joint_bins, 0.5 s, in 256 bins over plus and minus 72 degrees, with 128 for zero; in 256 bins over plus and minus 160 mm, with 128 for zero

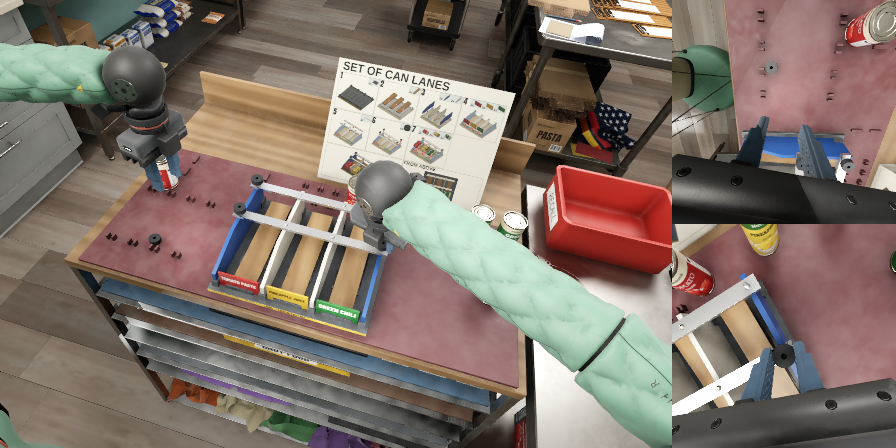R joints 115 47 -102 120 -90 82 -104, 707 -156 120, 31 -2 -95, -7 -100 0, 25. L joints 125 59 -101 126 -65 95 -22, 570 252 195, 0 0 -100, 100 4 0, 36. Torso joints 527. Camera 190 -282 756, 60 27 -75, 48 -87 7

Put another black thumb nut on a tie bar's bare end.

128 128 128 128 127 128 128 83 128 128 128 128 128 128 128 84 128
